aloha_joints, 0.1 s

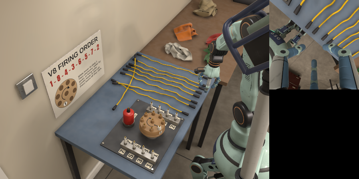R joints 46 2 133 15 42 20, 215 -215 946, 1 8 -100, 21 -98 -7, 56, tips 0 -36 147, 31 18 147, -31 18 147. Torso joints 239. Base. Camera 37 893 1904, 37 -63 -69, -86 -52 1
[0.810, 0.044, 2.319, 0.269, 0.734, 0.348, 0.39, 0.000, -0.036, 0.147, 0.031, 0.018, 0.147, -0.031, 0.018, 0.147, 0.239, 0.000, 0.000, 0.000]

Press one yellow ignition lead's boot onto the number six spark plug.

[0.812, 0.046, 2.316, 0.269, 0.735, 0.346, 0.40, 0.000, -0.036, 0.147, 0.032, 0.018, 0.147, -0.032, 0.018, 0.147, 0.239, 0.019, 0.027, 0.000]
